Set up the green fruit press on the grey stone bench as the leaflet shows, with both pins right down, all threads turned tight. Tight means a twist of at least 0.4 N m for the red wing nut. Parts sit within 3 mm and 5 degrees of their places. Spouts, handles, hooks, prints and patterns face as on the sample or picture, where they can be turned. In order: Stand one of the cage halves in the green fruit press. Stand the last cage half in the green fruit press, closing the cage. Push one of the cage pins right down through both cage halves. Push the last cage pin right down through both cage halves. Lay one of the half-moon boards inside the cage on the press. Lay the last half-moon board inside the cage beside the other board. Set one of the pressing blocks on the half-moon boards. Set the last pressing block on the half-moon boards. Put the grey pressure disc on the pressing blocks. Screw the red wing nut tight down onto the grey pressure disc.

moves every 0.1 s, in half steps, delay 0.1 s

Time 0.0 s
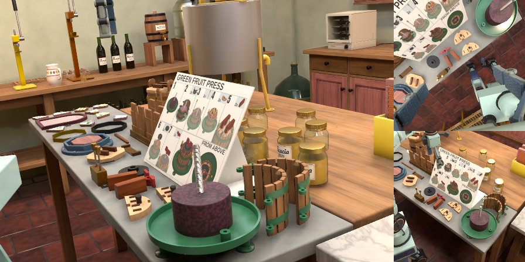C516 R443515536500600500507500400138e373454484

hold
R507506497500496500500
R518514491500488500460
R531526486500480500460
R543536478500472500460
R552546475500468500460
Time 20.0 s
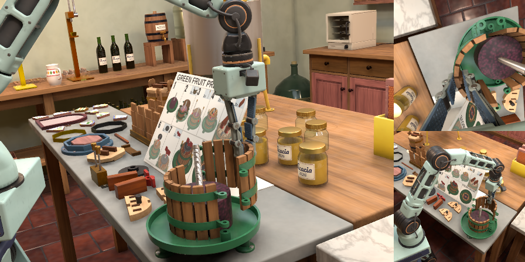C516 R516579485501600500412501453018e435472485

R486516491
R491522495
R492524497
R495514498
hold
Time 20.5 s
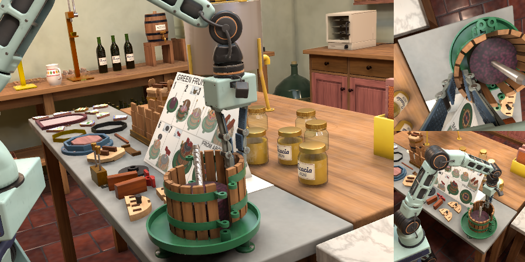C516 R511585483500600500412500453018e434471484

hold
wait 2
R499506498
R499514498
R498516501
R497510499
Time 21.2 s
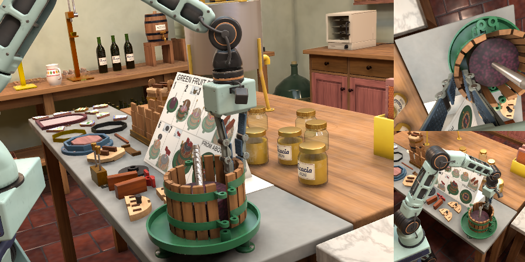C516 R511587482500600500412500453018e435472484

R493504499
R490500496
R487498494
R486498491
R484498491
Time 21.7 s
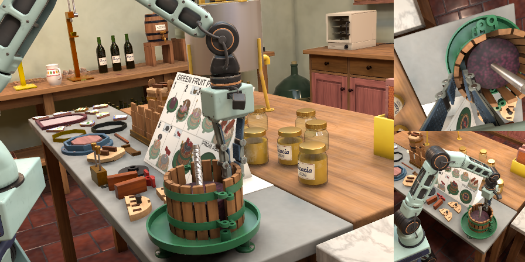C516 R509589482500600500412500453018e434472484

R484498491
R489498494
R493498494
R497498497
hold
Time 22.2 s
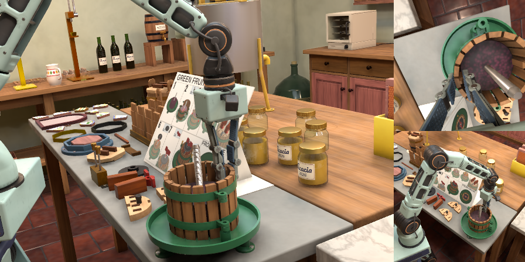C516 R506589480500600500412500453018e432470483

hold
R500502500500500500521
hold
hold
hold
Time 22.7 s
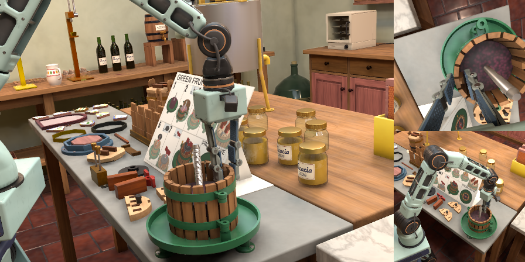C516 R506589479500600500412500453033e432470483

hold
hold
R500496500
R500478500
R500458500
R498448501
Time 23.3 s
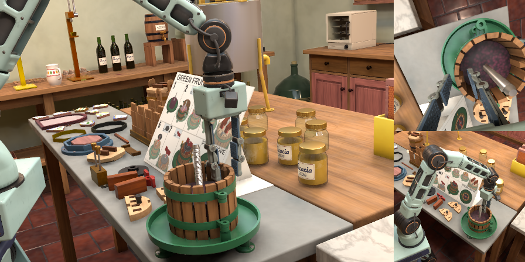C516 R506586480500600500412500453039e431469483

R497448503
R489462511
R480480521500498500500
R462492539500496500500
R443496557500494500500
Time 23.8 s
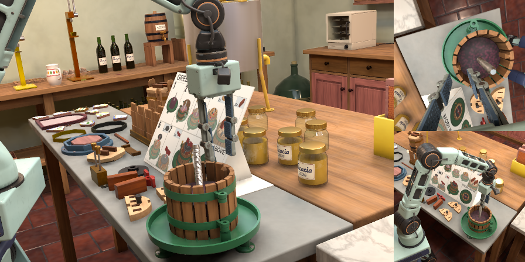C516 R503576483501600500412500453039e425465482

R429498571500494500500
R425502577499494503500
R423504578499494503500
R422506579501494502500
R423506578500494500500
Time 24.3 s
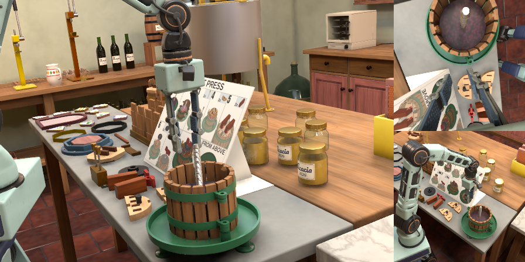C516 R483576503500600499415500448039e412460484

R423508578500494500500
R424508580501494502500
R425508577501494502500
R425508577501494502500
R423508578501494502500
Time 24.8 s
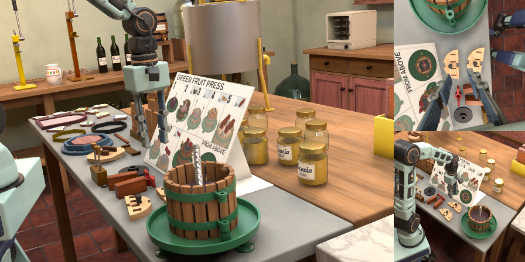C516 R463578524501600499418500443039e402457486

R423508578503494501500
R423510578503494501500
R423510578500494500500
R425510577500494500500
R425510577501494502500e485508534
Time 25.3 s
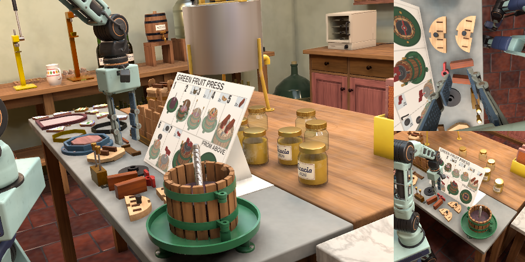C516 R442581546501600499421500438039e398458490

R425510577503494501500e485510538
R423512578501494502500
R425510577501494502500
R430510573502494499500
R434510567502494499500
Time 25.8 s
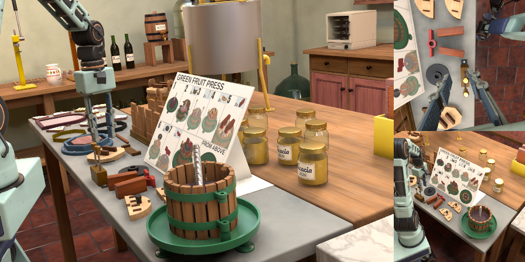C516 R421584567500600499425500434039e394461501

R451508550501496502500
R468506532501498502500
R484502515
hold
hold
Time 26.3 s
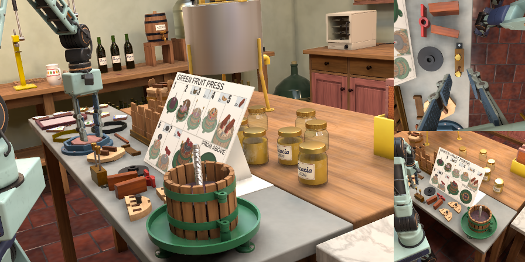C516 R411586577501600499427500432039e392464509

hold
hold
R501516502
R501532504
R501536504
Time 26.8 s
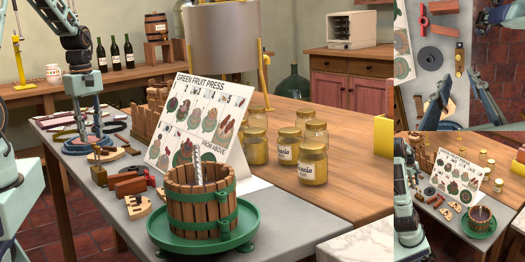C516 R412588577500600500427500432039e392464509

R503528501
R502516499
R500506500
hold
R500500500500500500461
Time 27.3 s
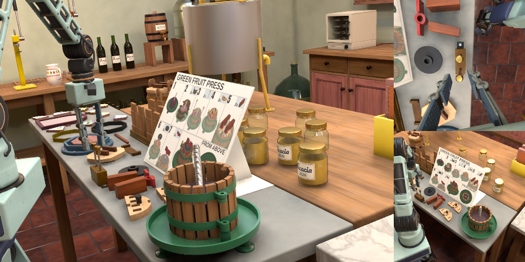C516 R412593578500600500426500432039e393466513

hold
R500500500
hold
hold
hold
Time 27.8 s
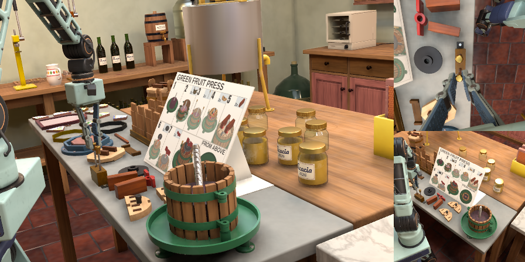C516 R412593578500600500426500432015e393466513

hold
hold
hold
hold
R500478500
R500456500
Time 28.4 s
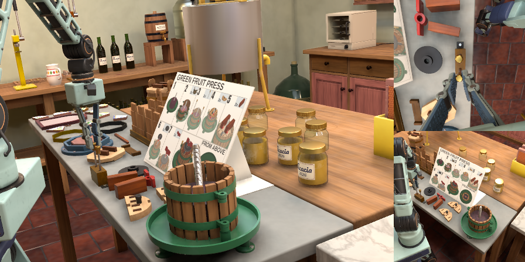C516 R412593578500600499426500432015e393466513

R500436500
R502432499
R506444498
R512462493
R530472484
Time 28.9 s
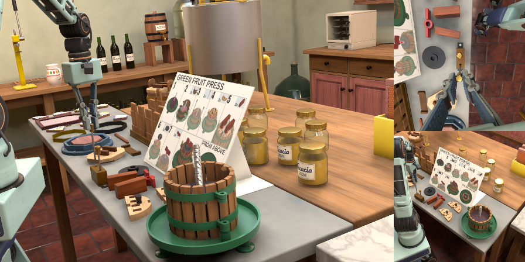C516 R413577577500600500426500432015e392462505

R549472472
R570470459
R583468450499502498500
R587468444
R587470442
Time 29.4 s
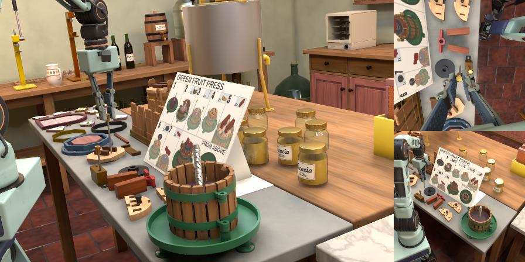C516 R430569567501600500426500433015e394459497

R585470438499502498500
R584472436
R581474433
R578476432499500496500
R576476427499502496500
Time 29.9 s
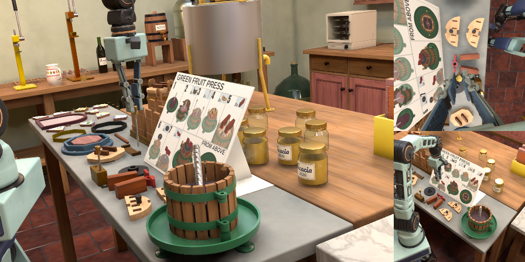C516 R452562550501600500425501434015e397457490

R575476423
R571476418
R564480416497502499500
R558482412
R552482408
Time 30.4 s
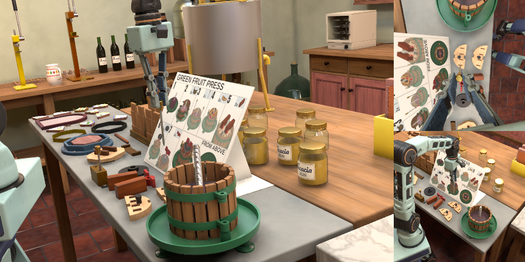C516 R471555527502600499424501435015e399456484

R543484403499502498500
R535486398
R521490401
R511494409499502498500
R503498432
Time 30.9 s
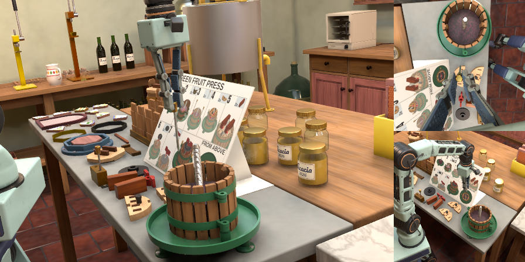C516 R481552501503600499424502436015e398455477

R500498457497500499500
R498500479
hold
hold
hold
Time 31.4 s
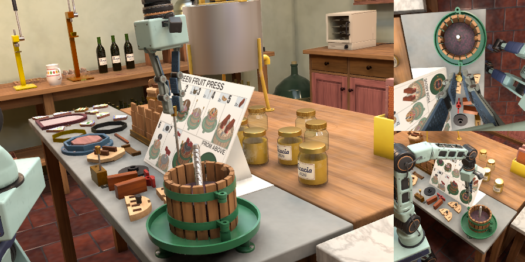C516 R480552492504600498423502436015e396455474

hold
R500508500
R500518500
R500522500
R500522500
R500522500
